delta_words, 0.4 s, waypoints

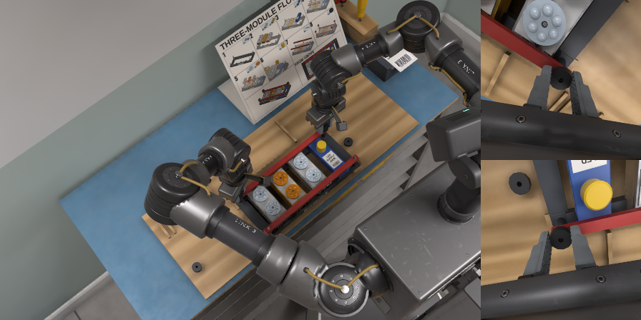R 131 1419 786, 1 100 0, -79 0 -62, 26. L -126 1420 579, 0 100 0, -47 0 -88, 25. Base. Camera 1499, -8 90 43, 100 9 0

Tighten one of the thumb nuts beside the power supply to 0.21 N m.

R left 1 up 1 ccw 3 open 10 L right 0 ccw 2 open 10 B500500500
